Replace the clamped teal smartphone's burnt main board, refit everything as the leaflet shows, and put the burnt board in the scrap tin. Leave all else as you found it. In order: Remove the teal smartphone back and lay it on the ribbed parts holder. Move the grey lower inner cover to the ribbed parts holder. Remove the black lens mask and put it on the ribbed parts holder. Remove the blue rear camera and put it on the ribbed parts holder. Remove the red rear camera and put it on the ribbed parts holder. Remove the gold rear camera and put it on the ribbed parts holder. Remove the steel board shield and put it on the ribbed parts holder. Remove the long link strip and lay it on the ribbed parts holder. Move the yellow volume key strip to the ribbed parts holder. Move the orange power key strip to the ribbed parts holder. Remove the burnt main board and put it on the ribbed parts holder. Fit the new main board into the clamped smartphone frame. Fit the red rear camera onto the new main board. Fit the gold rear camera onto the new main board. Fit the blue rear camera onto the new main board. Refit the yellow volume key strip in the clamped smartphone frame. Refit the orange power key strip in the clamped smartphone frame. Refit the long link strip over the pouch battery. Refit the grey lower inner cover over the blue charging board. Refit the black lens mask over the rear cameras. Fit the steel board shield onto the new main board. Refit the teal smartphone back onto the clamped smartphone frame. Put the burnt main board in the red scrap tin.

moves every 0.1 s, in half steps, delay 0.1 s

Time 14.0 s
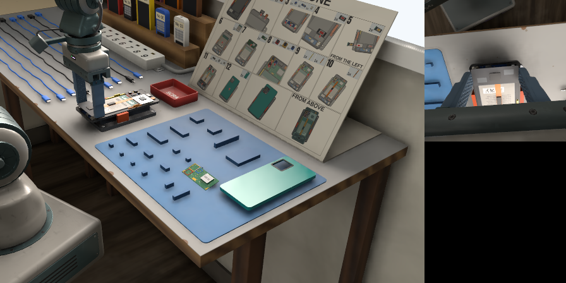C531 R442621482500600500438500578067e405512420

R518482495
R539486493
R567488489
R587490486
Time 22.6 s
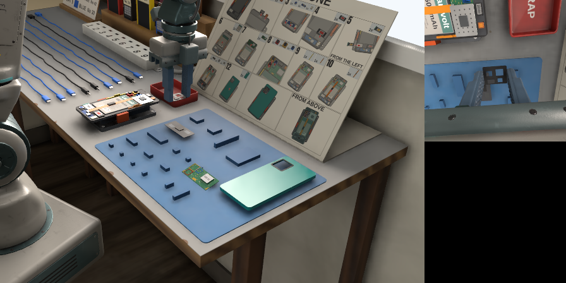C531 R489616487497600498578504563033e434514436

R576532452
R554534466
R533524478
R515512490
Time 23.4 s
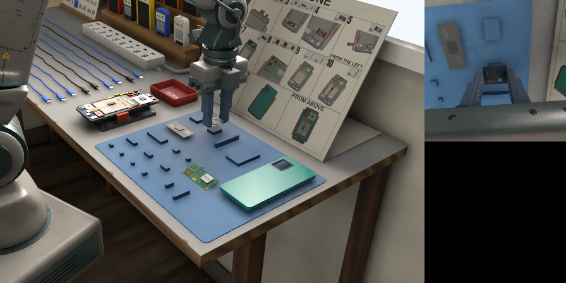C531 R506623475497600498578503563033e445517437

R498522501
R498524501
R500516500
hold
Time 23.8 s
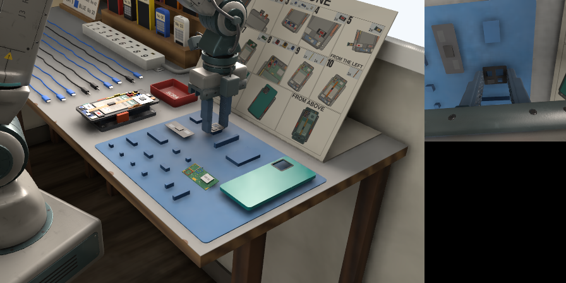C531 R506627475497600498578504563033e446518438

hold
hold
R500500500500500500510
R500498500500500500506
R500488500
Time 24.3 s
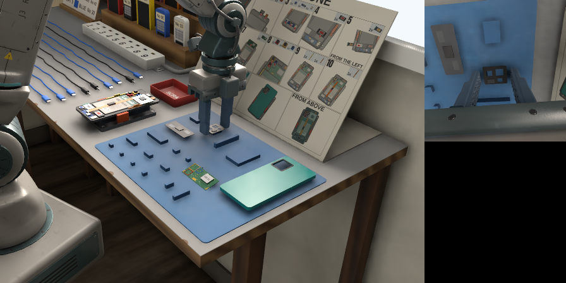C531 R506627475497600498578503563041e446518439

R497476502
R483468511
R465464523500500500473
R440464540502500499500
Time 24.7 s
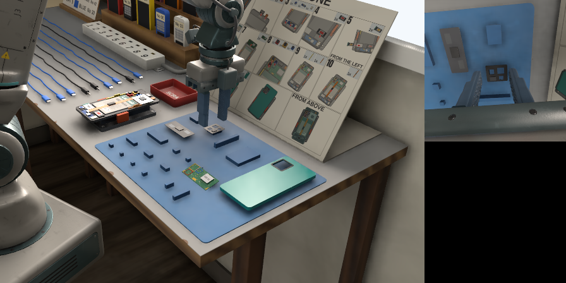C531 R504623477497600498578503563024e444517438

R422468552
R412480559
R410494560502500499500
R408500561
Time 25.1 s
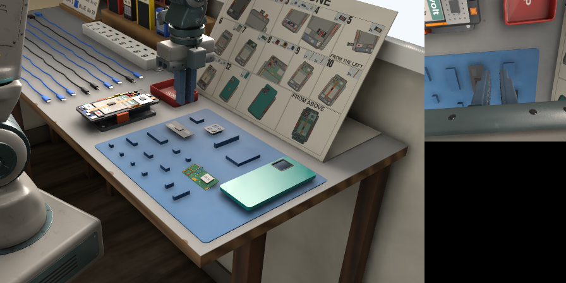C531 R488617487498600499578502563012e434514436

R410502560
R418504554500500500500
R430506546502500499500
R450504533
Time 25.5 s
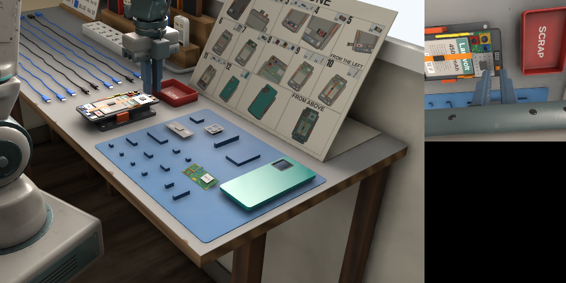C531 R470618499499600499578501563012e429513437

R468504521
R487502509
hold
hold
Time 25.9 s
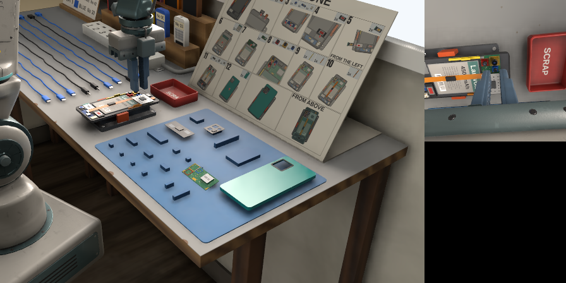C531 R465618503500600500578500563012e427513438

hold
hold
R500510500
R500518500500502500500
R502518499
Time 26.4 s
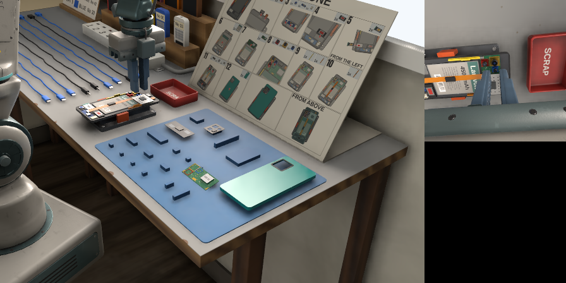C531 R465620503500600500578500563012e427513438

R503510501
R500506500
hold
R500500500
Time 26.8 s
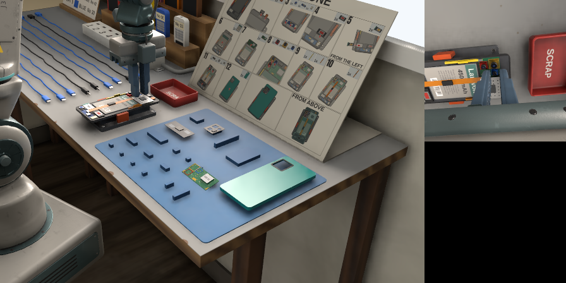C531 R465622503500600500578500562012e429514440

R500500500500500500496
hold
hold
hold
R500500500500500500493
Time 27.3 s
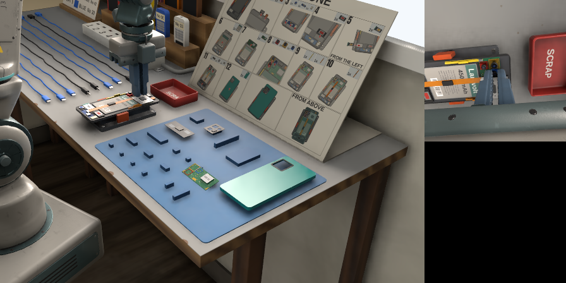C531 R465622503500600500578500562006e429514439

hold
hold
R500498500
R500496500
hold
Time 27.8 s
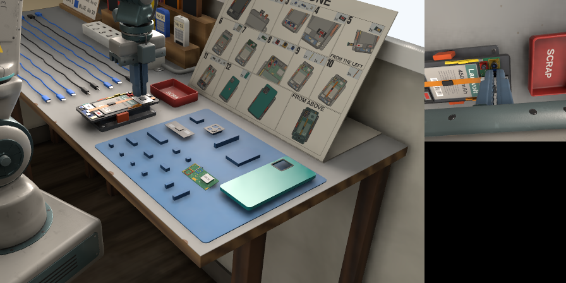C531 R465622503500600500578500562004e429514439

R500494500
hold
hold
hold
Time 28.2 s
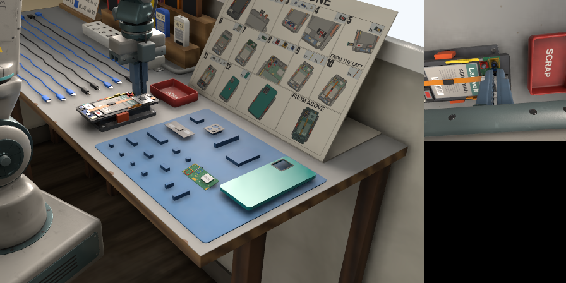C531 R465621503500600500578500562004e428514439

R500490500
R501480497
R505480482
R511488462
R520492436
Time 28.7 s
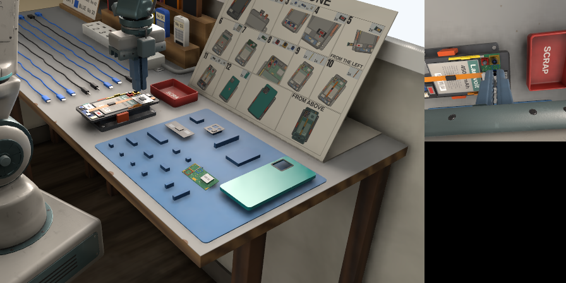C531 R465618502500600500578500562004e427513437

R525492419
R529494406499500498500
R528498405
R530500404
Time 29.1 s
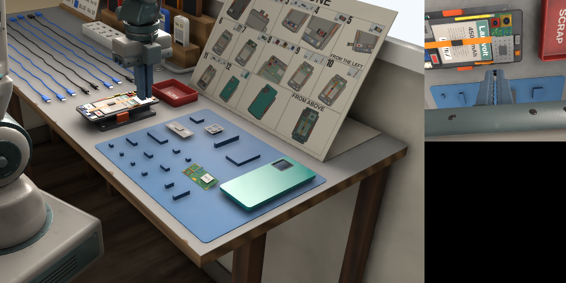C531 R470617486500600500578500562004e421512429

R530500404
R529500402
R529500402
R531502402
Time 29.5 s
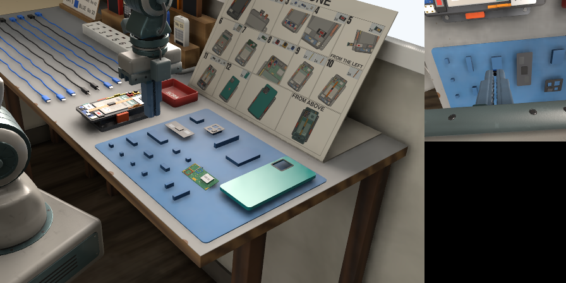C531 R476617467500600500578500562004e415511423

R530508404
R526516413
R521524426
R516524448
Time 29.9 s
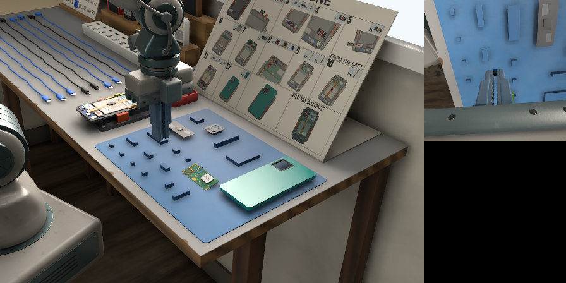C531 R481618447500600501578500562004e413511420

R511518466
R504508485
R501502494
hold
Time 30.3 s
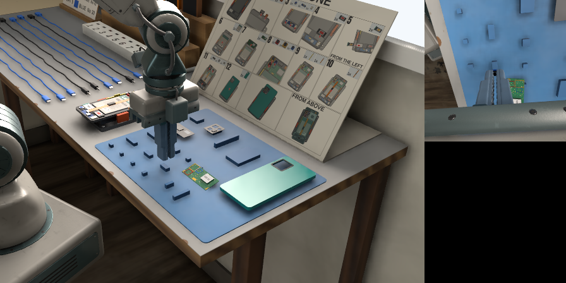C531 R484622439500600500578500562004e415511421

hold
R501512502
R499522503500502500500
R499524503
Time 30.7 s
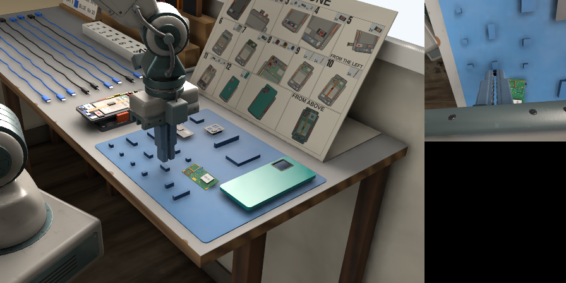C531 R484623439500600500578500562004e416511421

R500516500
R500508500
hold
hold
R500502500500500500510
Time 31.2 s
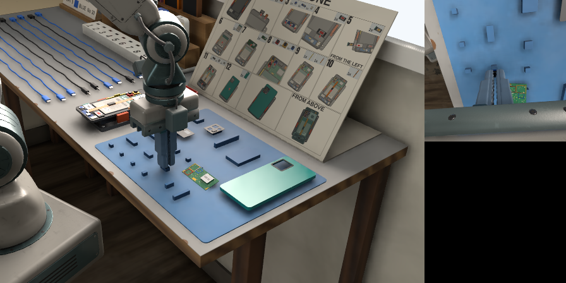C531 R484626440500600500579500561004e418511422

R500498500500500500508
R500490500
R499478503500498500500
R496476512500486500500
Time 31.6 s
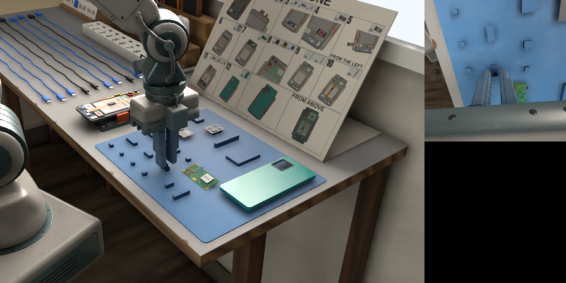C531 R484625440500600500579500561012e417511422

R491478523500474500500
R487476538500466500500
R480474549500464500500
R478480558500462500500
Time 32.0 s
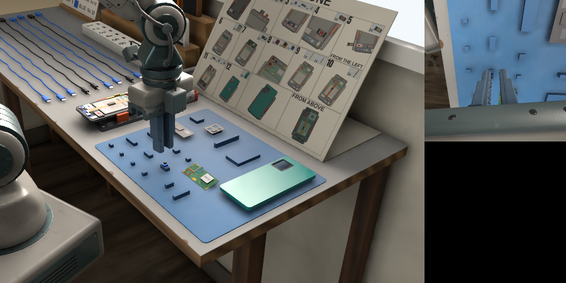C531 R482619445500600500566500575012e414511420

R477488559500460500500
R478494560500460500500
R476498562500462500500
R476500562501462502500
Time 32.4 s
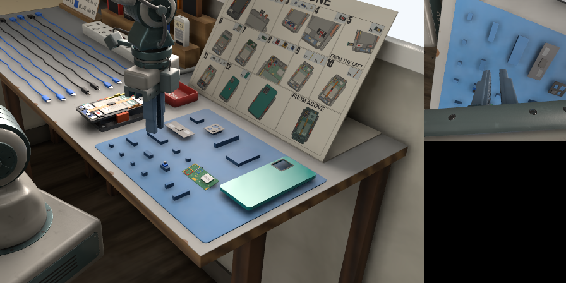C531 R477617457501600500543500590012e412511420

R477500559501460502500
R477500559500460500500
R477500559500462500500
R478500560500462500500
